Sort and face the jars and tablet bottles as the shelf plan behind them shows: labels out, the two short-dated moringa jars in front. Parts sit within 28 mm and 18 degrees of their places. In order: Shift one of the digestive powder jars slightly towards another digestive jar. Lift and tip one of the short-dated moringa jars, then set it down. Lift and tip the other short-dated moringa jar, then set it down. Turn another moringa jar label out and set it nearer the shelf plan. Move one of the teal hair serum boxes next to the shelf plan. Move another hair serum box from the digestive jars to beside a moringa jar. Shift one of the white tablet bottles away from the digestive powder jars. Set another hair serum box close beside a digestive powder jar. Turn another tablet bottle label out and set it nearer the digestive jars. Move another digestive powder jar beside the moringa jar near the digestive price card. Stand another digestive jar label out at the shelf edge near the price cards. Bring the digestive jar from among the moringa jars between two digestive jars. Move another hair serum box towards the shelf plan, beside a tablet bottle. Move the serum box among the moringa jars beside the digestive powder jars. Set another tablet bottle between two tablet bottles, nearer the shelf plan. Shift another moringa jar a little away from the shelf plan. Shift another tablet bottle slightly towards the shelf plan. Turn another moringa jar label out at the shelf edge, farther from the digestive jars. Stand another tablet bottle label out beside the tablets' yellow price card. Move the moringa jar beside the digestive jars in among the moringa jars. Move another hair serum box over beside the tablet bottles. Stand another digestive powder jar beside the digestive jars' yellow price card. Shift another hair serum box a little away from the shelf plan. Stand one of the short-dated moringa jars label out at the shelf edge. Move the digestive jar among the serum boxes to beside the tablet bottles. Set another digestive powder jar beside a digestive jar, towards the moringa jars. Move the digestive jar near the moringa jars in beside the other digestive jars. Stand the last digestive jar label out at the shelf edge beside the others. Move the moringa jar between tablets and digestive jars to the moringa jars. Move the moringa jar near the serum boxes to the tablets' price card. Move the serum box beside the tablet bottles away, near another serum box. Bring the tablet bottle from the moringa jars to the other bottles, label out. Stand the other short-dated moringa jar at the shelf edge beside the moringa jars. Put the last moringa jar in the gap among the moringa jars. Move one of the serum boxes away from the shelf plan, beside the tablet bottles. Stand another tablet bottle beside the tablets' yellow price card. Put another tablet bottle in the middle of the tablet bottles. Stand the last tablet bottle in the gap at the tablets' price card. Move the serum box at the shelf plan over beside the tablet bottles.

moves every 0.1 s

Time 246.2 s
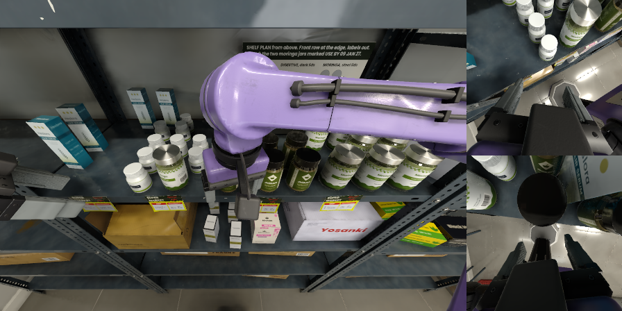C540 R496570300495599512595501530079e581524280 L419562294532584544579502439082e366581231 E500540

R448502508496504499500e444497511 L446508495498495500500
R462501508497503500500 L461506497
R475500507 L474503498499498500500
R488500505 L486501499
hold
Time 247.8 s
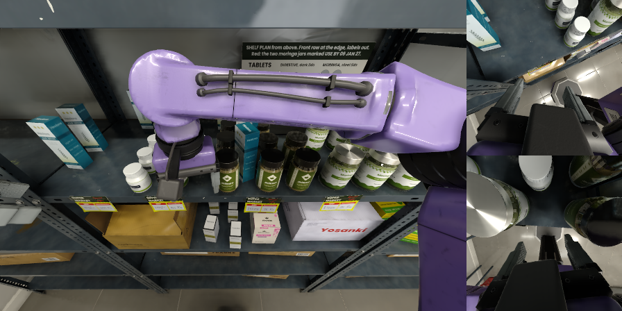C540 R478571303497600507597501526079e562523283 L402565293530585544582500443082e367588225 E500540

R490501503499501500500
R480502508498501500500
R471503513497502499500e466508505
R465504520497503499500e457513507
R464505526497504499500e453517506
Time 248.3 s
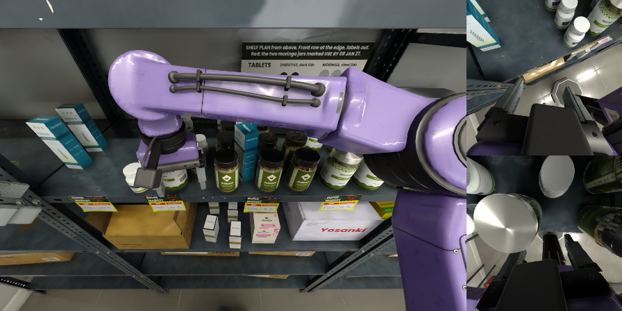C540 R469572308498600504597501524079e551525284 L402565293530585544582500443082e367588225 E500540

R471506529497504499500e459518505
R481505529498504499500e467518504
R491504523498503500500
R497503517499502500500
R500502509
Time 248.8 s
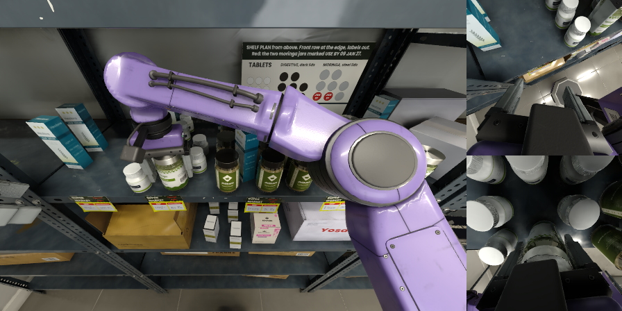C540 R461574319500600500598500519079e537532286 L402565293530585544582500443082e367588225 E500540

hold
R500500501
hold
R500499500500500500481
hold
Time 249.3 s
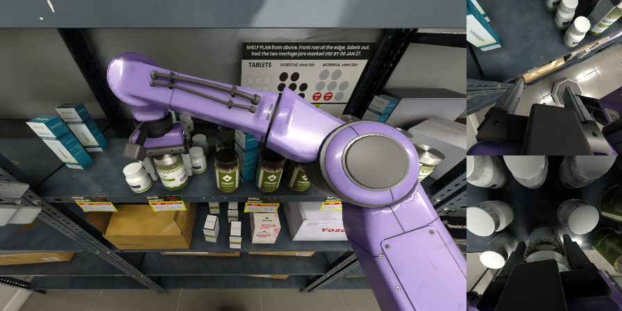C540 R461574320500600500598500518065e536533286 L402565293530585544582500443082e367588225 E500540

hold
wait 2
R501496500500500500493
R500491500500500500504
R500488500
R500489500
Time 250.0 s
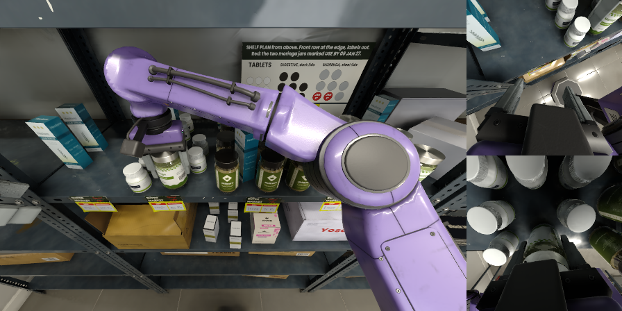C540 R460572320500600500598500518065e535532285 L402565293530585544582500443082e367588225 E500540

R501493500
R501496500
hold
hold
hold
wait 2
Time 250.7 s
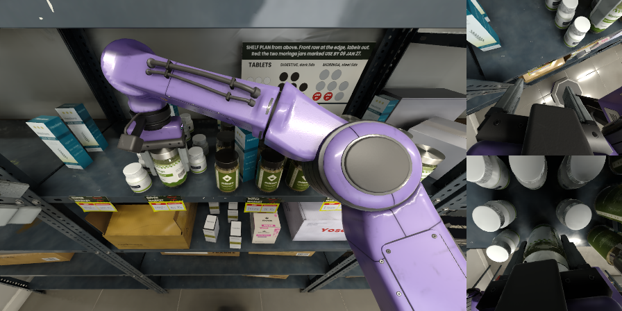C540 R461570320500600500598500518065e535532285 L402565293530585544582500443082e367588225 E500540

R502499498503500501500
R505499496507499503500
R511496492514499506500 L501500500
R516492488520498508500e550476493
R521481487524497510500e555475488
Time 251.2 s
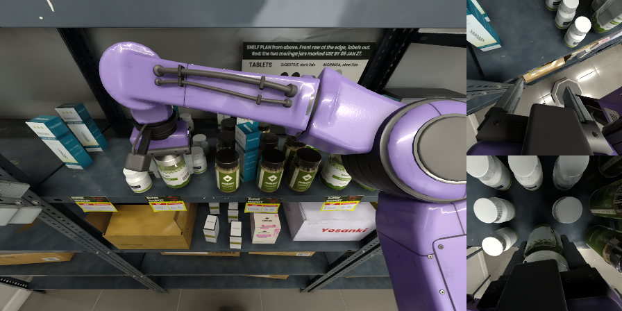C540 R464568317493598519598504520065e546526283 L402565293530585544582500443082e367588225 E500540

R524471490524497510500
R525463499522497510500
R526459508521497510500
R528459516520497509500e546495489
R532459520520497509500e547501492
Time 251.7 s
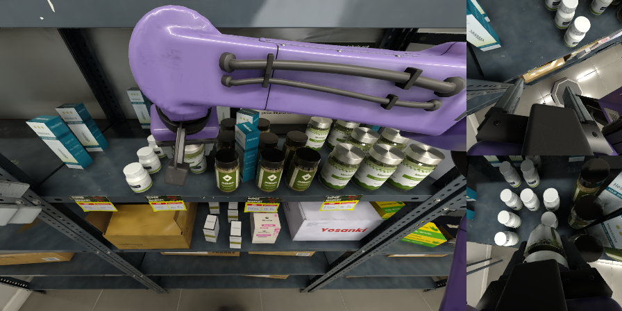C540 R476552319476583550595511528065e569518277 L402565293530585544582500443082e367588225 E500540

R539457522521497510500e552506492
R545455523523497511500e557511489
R547457522522497510500e556516489
R546463520520498509500e551520490
R545472516515498506500e546522490
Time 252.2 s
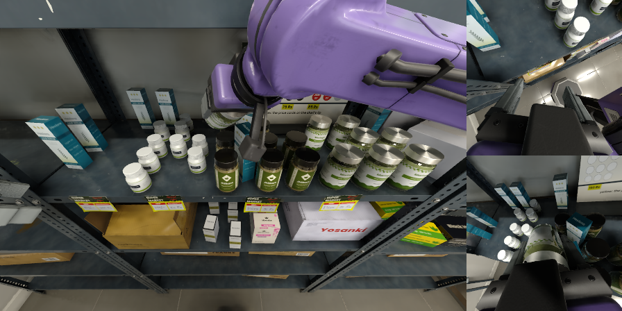C540 R495533329462558572592515537065e593524273 L402565293530585544582500443082e367588225 E500540

R545482512511498504500e543524489
R547493507507498502500e541526488
R549501504504498501500e540529487
R554508503501498501500e540533484
R558513503499497500500e540538481
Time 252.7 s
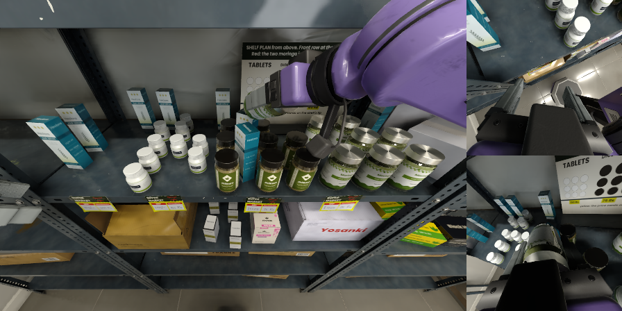C540 R518532332457550575590515541065e612537267 L402565293530585544582500443082e367588225 E500540

R564517505498496499500e540543476
R569520506497496498500e537546473
R570521507496495498500
R567520507496495499500
R558519507495495498500
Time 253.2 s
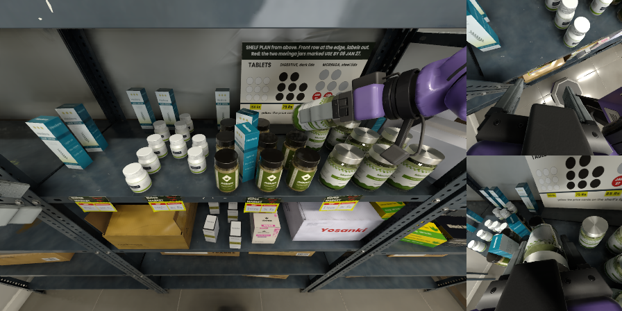C540 R548541335453554569587515547065e628556255 L402565293530585544582500443082e367588225 E500540

R549519508495496498500
R536520509493496497500
R527523511491495496500 L499500501
R516525512488494494500 L501500506500499500500
R508526512485493492500 L504499514501498500500
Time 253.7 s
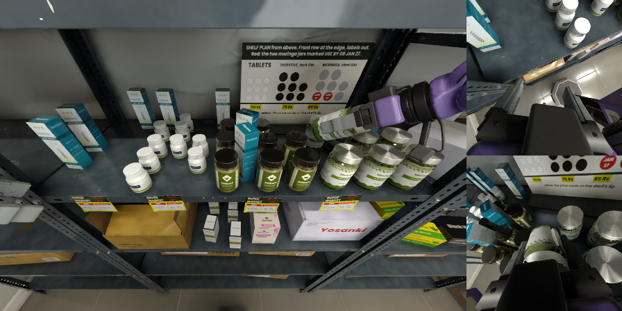C540 R562551340451566557584517552065e630562252 L402565294530585544583500444082e367588226 E500540

R501528511482492490500 L510497527502495500500
R497527509480492488500 L515495541503493500500
R498527506480493485500 L520494556504491499500
R500525502481494483500 L525493567505489498500
R504522499483495481500e482483525 L527492573506488498500
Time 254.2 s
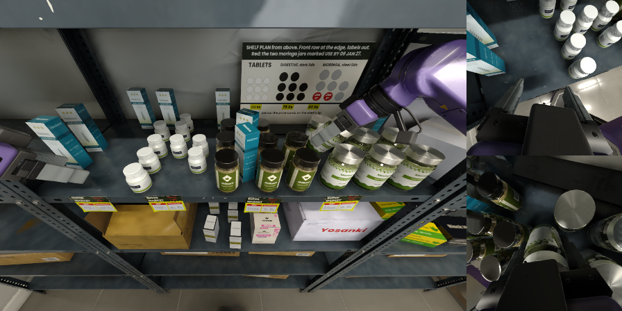C540 R562563342463588529581515557065e624554263 L410563316525582551589501455082e366577234 E500540

R507519496484496479500 L528492574507488498500
R510518496483496477500 L528492574508488498500
R511516496483496476500 L528492574508488498493
R510513498486496479500 L528492574508488497500
R508510499489496484500 L527492575508488497500e523467545
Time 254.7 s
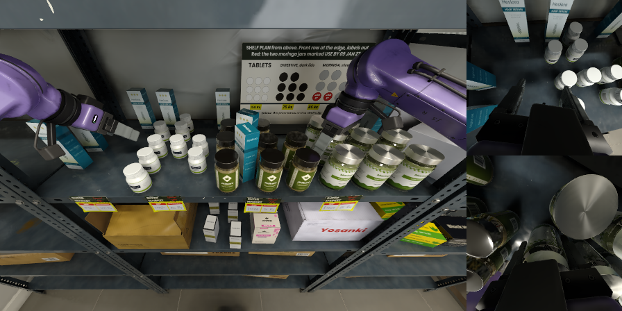C540 R566571341494600504580502560065e614545273 L422559349517576562596502472075e371558251 E500540

R505510499494498491500 L526493572508489497500e526473545
R503510499497499496500 L525493567508490498500e529478544
R501508499 L522493557508491498500
R500504499500500500517 L517494545507492498500
L512496532505494499500
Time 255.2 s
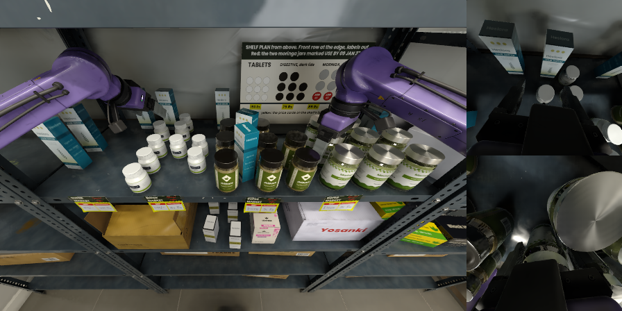C540 R567574341500600500579500561082e612544274 L432556376509569571599501486075e382547269 E500540

R499501499 L507497521503496499500
L504499512
hold
hold
hold
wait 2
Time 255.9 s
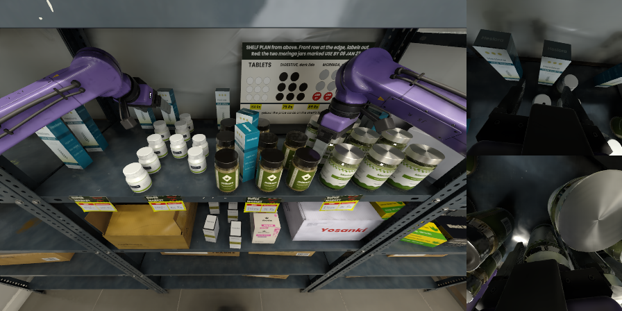C540 R567574341500600500579500561082e612544275 L433556380507568573599501489075e386545273 E500540

R500496501503501502500 L502499505501499500500
R499491503507502504500 L504499512502498500500
R498485505513504507500 L508498524503496499500
R497481506519505509500 L511497531504495499500
R497481506522505510500 L510497530503495499500
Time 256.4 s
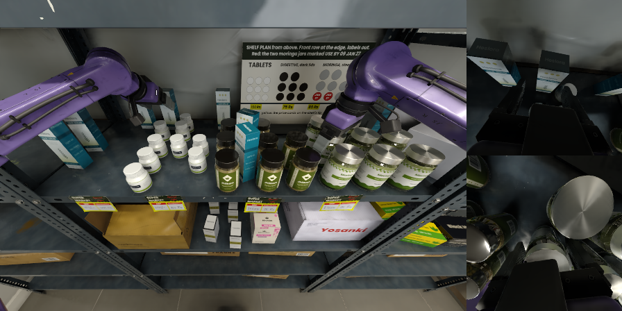C540 R566571342495599511581498558082e616546271 L435556386506566575600501492075e391543277 E500540

R498482505523505510500e521519481 L507498521e515500515
R498482504523504510500e520521481 L503498511502498500500
R498481503523503510500 L501499504501499500475
R499478500522502510500
R501476495521501511500
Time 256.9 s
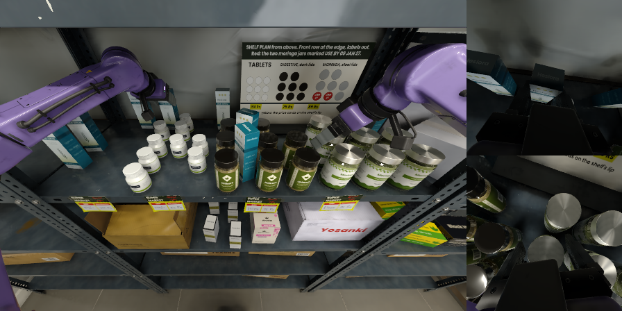C540 R565561344480585548586491550082e625554262 L437555393503564576600500496051e395543281 E500540

R505475488519501510500 L500499499501500500497
R507476481515502509500
R508478477509501507500
R510481475504500505500
R517487470499499502500 L499495500
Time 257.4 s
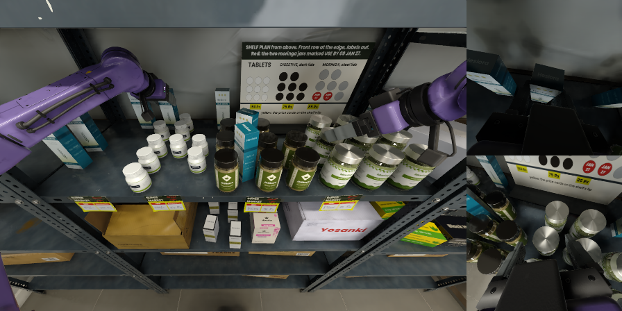C540 R568551336471570565588493547082e630561251 L437555393503564577600500496051e395543281 E500540

R524493464496498500500 L500489501
R531499457494497498500 L501486500
R535503453493497496500 L502486499
R536507453493496496500 L501491498
R533511455493496496500
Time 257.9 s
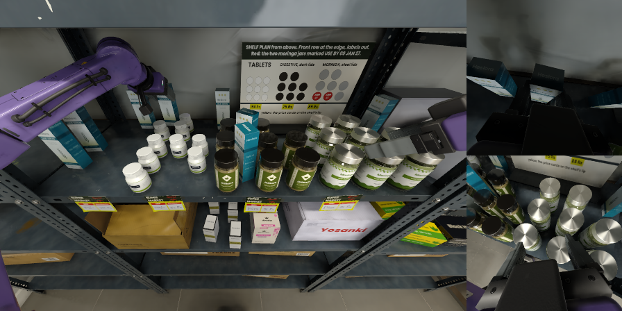C540 R581550318471575559586494551082e633570240 L437550393503564577600500496051e396542281 E500540

R531520456492496497500
R528528456490496498500
R526531459490496499500
R523529463491496499500e497526473 L500499500
R517522473493497499500
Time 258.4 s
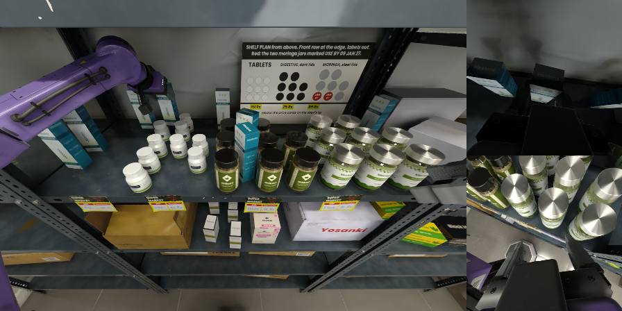C540 R594561299469582548583498556082e634583229 L437550393503564577600500496051e396542281 E500540

R511515482495498499500
R505507491
R502503497498499499500
hold
hold
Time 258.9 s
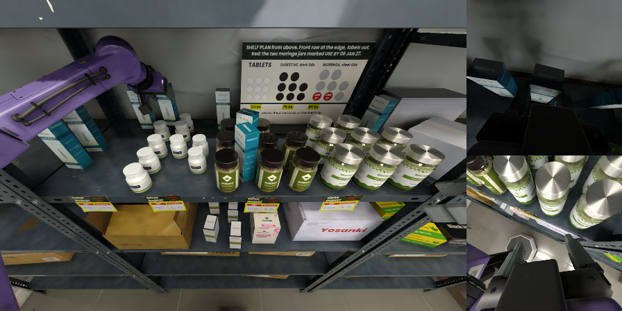C540 R597565294469585544581500558082e633586225 L437550393503564577600500496051e397542281 E500540

hold
R500500499 L496500496500499500500
L490500492501497499500
L479499484502493499500
L471498478503491499500
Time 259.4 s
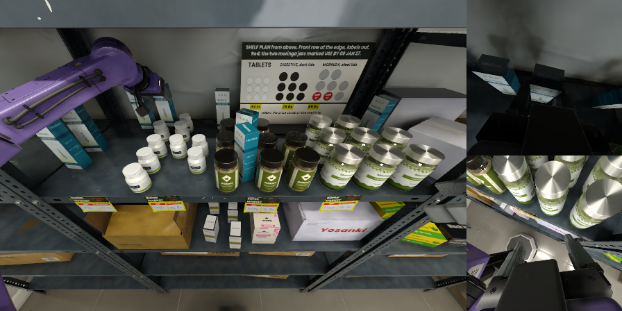C540 R597565294469585543581500558082e633586225 L434550390500563578600500500051e393542278 E500540

L466497475503491501500
L466498476501493502500e478507480
L470499476500497503500
L475501474500501503500
L481502463499506502500
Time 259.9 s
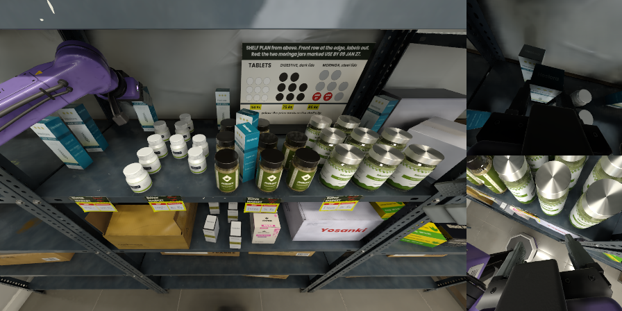C540 R597565294469585543581500558082e633586225 L420550379492561579600502508051e383545268 E500540

L486502451498509500500
L491502446498510498500
L493502449498510498500
L495505460497508498500
L497508472497506499500
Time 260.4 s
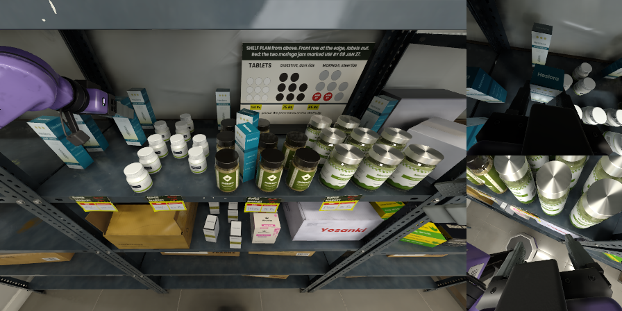C540 R597565294469585543581500558082e633586225 L415551358504563578600501495051e372555254 E500540

L499512486
L500512495
L500509500
L500504500499500500518
hold
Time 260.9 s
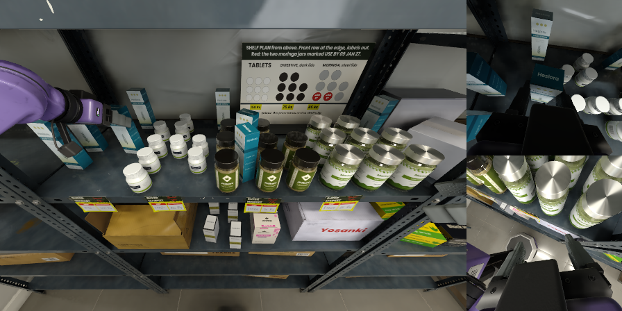C540 R597565294469585543581500558082e633586225 L415555355506564577600500492051e370558250 E500540

hold
hold
hold
hold
hold
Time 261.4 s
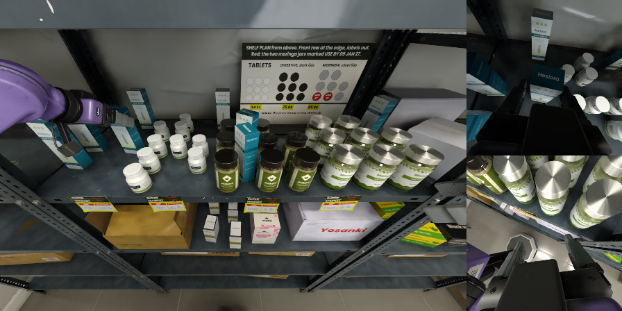C540 R597565294469585543581500558082e633586225 L415555355506565576600500492069e370558250 E500540

L501498506
L502495514500501500500
L503491528500503501500e510488519
L504488539500505502500
L506488542500506502500
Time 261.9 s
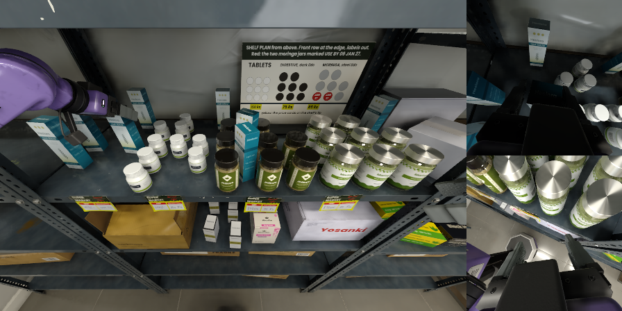C540 R597565294469585543581500558082e633586225 L416552363508565576599501489069e373554256 E500540

L508491539500506502500
L516496532500506502500
L526501527499506502500
L537506524496506502500
L544512522493506502492e527488531
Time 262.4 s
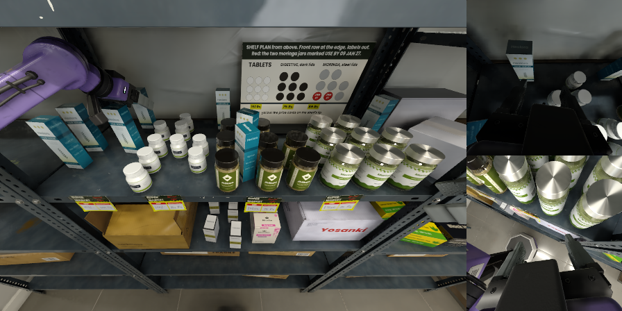C540 R597564294469585543581500558082e633586225 L424551378513567573598504479069e383546268 E500540

L550518519490506501500e531489533
L552523516488506501500e533492533
L547522512488505500500
L538518509490504500500
L527513506493503500500
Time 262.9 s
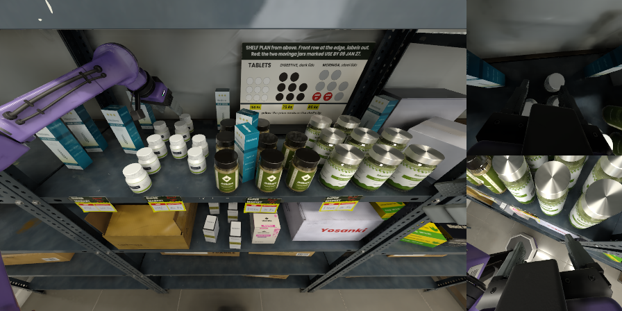C540 R597565294469585543581500558082e633586224 L445560385518579559596500471061e396542282 E500540

L517509503496502500500
L508505502498501500500
L503502500
hold
hold
hold
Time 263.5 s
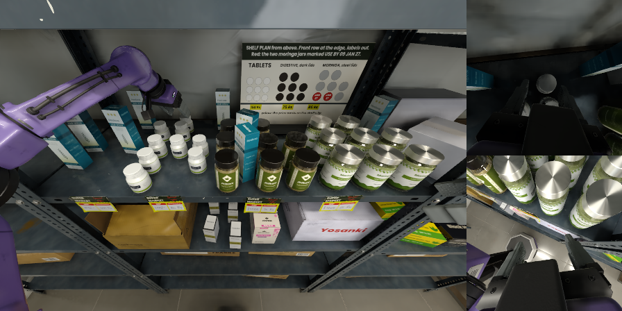C540 R597565294469585543581500558082e633586225 L450563386518581555595499469061e400542285 E500540

L503503502499501500500
L507507504497501501500
L509515508496502502500
L510521511495502502500
L507527513495501502500
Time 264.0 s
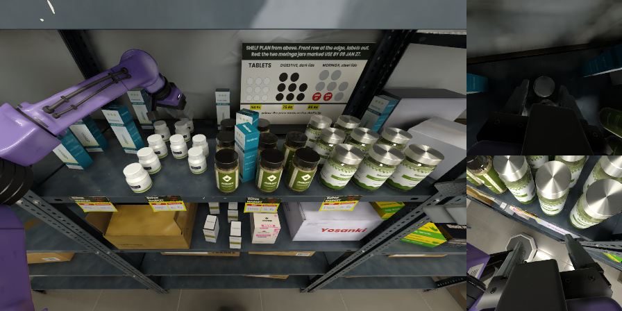C540 R597565294469585543581500558082e633586225 L453567388518584552594500467061e404543288 E500540

L505528512496501502500e512512513
L502524508497500502500
L501517504498500501500
L500509501
L500503500
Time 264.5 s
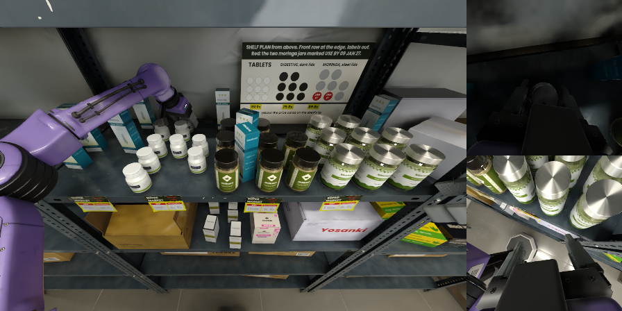C540 R597565294469585543581500558082e633586225 L454576391517587547594500467061e408546292 E500540

hold
hold
L500500500500500500483
hold
hold
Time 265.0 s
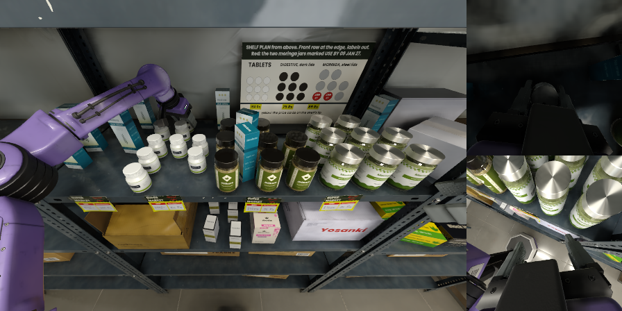C540 R597565294469585543581500558082e633586225 L454576392517587547594500467048e408546292 E500540

hold
L500497500
L499492500500500500494
L499487500
L500486500
L501488500
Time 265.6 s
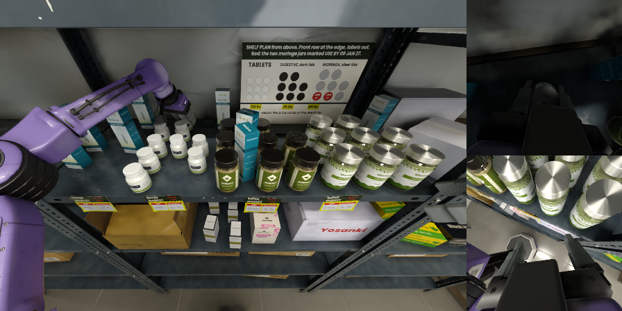C540 R597565294469585543581500558082e633586225 L454573392517587547594500467047e409545292 E500540

hold
hold
hold
hold
hold
L506496498501501499500
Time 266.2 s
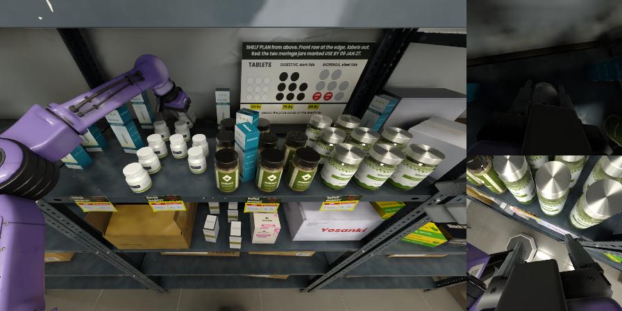C540 R597565294469585543581500558082e633586225 L454571392517587547594500467047e410544292 E500540

L513492497502501498500
L524484491505502497500
L531479483506503496500e493492492
L532476472507504496500e485491487
L526478464506504496500
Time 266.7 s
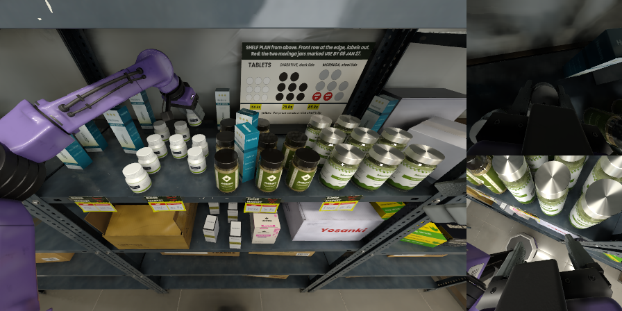C540 R597565294469585543581500558082e633586225 L465564385523581553593498463047e408542289 E500540

L514480456506505497500
L504482451506505498500
L495484446505504499500e463498467
L490486444505504499500e463502466
L488491444503504500500e465506467
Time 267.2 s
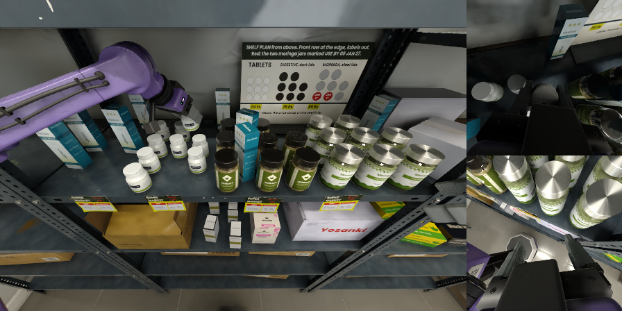C540 R597565294469585543581500558082e633586225 L466556362529575559590500457047e393539276 E500540

L487495446501504501500e470506469
L487502446498504503500e474507471
L486507447496504504500e478508473
L489514448494504505500e482508476
L493518450492503505500e486508481
